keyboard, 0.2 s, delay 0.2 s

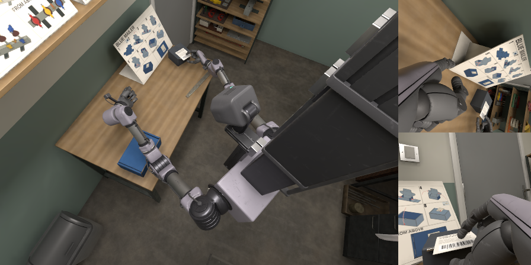R 31 1044 1055, -86 47 20, -11 -55 83, 17, tips 15 24 124, 22 69 125, 5 44 74, -11 40 66, -27 37 60. L -239 871 653, 62 -13 77, 44 -76 -48, 0, tips 31 -83 87, 30 -143 97, 5 -40 64, -11 -38 59, -27 -36 54. Base. Camera 1940, 9 90 42, 99 -10 0

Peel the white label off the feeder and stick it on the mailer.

R> x1
